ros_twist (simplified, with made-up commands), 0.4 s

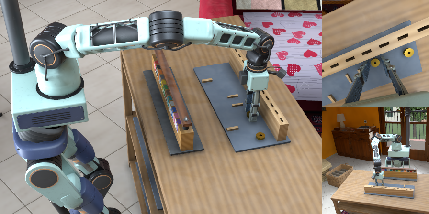R 649 -84 33, 0 0 -100, -12 -99 0, 42. Base. Camera 57 -1341 1169, 17 76 -63, 97 -23 -1

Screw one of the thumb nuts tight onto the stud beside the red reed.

twist: {linear: {x: 0.000, y: 0.000, z: 0.000}, angular: {x: 0.00, y: 0.00, z: 0.00}}
gripper: {position: 0.001}
cmd_vel: {linear: {x: 0.000, y: 0.000}, angular: {z: 0.000}}
